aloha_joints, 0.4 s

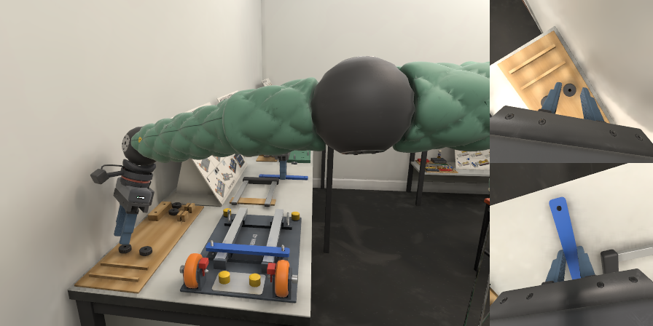R joints 91 57 -103 108 -93 79 52, 744 -320 813, 0 0 -100, 2 100 0, 23. L joints 96 25 -111 61 83 -73 -95, 1061 241 850, 24 24 -94, 71 -71 0, 37. Torso joints 578. Base. Camera 645 860 1218, 19 -94 -29, -98 -19 -3
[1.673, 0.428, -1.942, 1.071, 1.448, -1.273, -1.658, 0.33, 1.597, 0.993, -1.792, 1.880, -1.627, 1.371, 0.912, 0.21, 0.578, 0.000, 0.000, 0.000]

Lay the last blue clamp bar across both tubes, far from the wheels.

[1.673, 0.428, -1.942, 1.071, 1.448, -1.272, -1.658, 0.33, 1.617, 0.967, -1.770, 1.890, -1.606, 1.404, 0.945, 0.00, 0.578, 0.000, 0.000, 0.000]
